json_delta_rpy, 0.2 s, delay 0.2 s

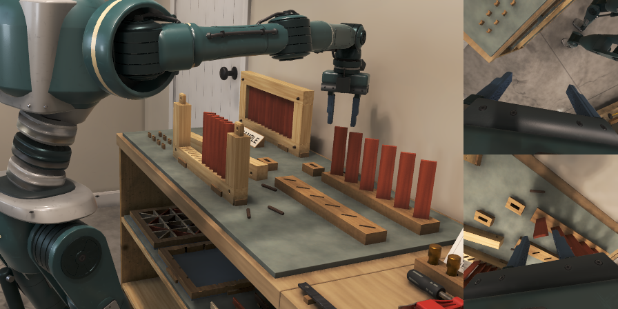R 638 -302 181, 0 0 -100, 37 -93 0, 47. L 330 363 272, 0 0 -100, -96 -27 0, 110. Base. Camera -611 -1037 484, 72 64 -27, 67 -74 4

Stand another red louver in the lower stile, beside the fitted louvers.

{"right": {"position": {"x": 0.2, "y": -0.1, "z": -3.6}, "grip": 0.38}}
